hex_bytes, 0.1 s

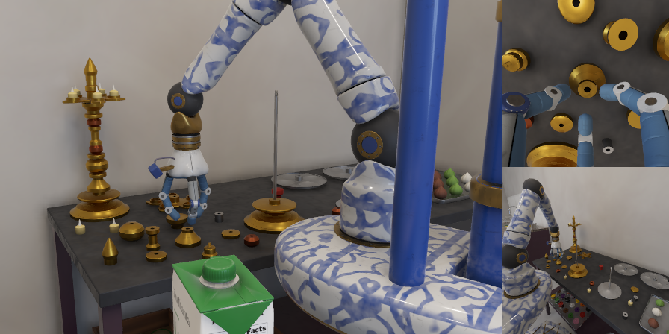R -136 375 1098, 0 100 -1, -36 1 93, 38, tips 0 -27 146, 23 14 146, -23 14 146. Base. Camera 443, 0 24 97, 100 0 0

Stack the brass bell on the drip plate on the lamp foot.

80A811860800800800BB1800800800800800800800800800800800800
